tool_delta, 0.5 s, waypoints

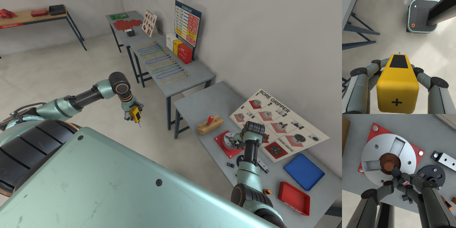R 426 741 248, 9 100 0, 84 -7 -54, 0, tips 0 -8 145, 12 12 147, -12 1 144. L -207 550 359, 1 100 0, -43 0 -90, 36, tips 0 26 145, 12 -27 146, -12 -27 146. Base. Camera 830, 0 83 55, 100 0 0

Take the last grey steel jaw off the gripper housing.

R501502487t500513494i500485494m500497499 L501500499500500500485t500475491i500521494m500520494 B500500500
